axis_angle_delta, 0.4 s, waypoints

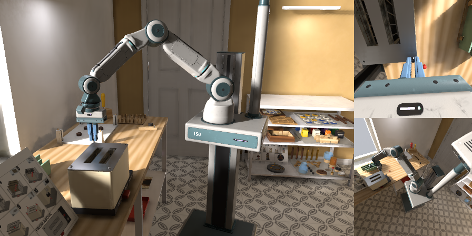R 449 -431 205, 0 0 -100, 32 -95 0, 8. Base. Camera 1325 303 623, -89 -36 -29, -38 92 1

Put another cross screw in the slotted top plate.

position: -0.1 -0.1 -0.4; rotation: -0.54 -0.59 0.60 0.2; gripper: 0.0
base: 0.0 0.0 0.0
